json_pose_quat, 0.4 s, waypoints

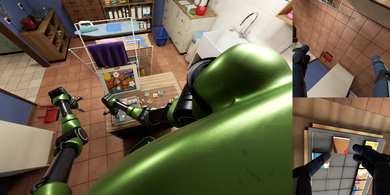R 516 8 95, 22 5 -97, 97 -14 21, 46, tips 0 -31 145, 12 32 147, -12 32 146. L 728 221 213, 48 0 -88, -88 0 -48, 126, tips 0 75 145, 12 -74 147, -12 -74 147. Base. Head -37 61. Camera 89 -38 987, 38 -29 -88, -60 -80 0
{"right": {"position": [0.516, 0.008, 0.095], "rotation": [0.054, 0.749, 0.652, 0.102], "gripper": 0.046, "thumb": [0.000, -0.031, 0.145], "index": [0.012, 0.032, 0.147], "middle": [-0.012, 0.032, 0.146]}, "left": {"position": [0.728, 0.221, 0.213], "rotation": [0.174, -0.685, 0.686, -0.174], "gripper": 0.126, "thumb": [0.000, 0.075, 0.145], "index": [0.012, -0.074, 0.147], "middle": [-0.012, -0.074, 0.147]}, "base": [0.000, 0.000, 0.000], "head": [-0.641, 1.069]}

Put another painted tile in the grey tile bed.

{"right": {"position": [0.514, 0.008, 0.103], "rotation": [0.062, 0.425, 0.894, 0.126], "gripper": 0.055, "thumb": [0.000, -0.036, 0.145], "index": [0.012, 0.035, 0.147], "middle": [-0.012, 0.036, 0.147]}, "left": {"position": [0.727, 0.221, 0.214], "rotation": [0.175, -0.685, 0.685, -0.175]}, "head": [-0.640, 1.068]}
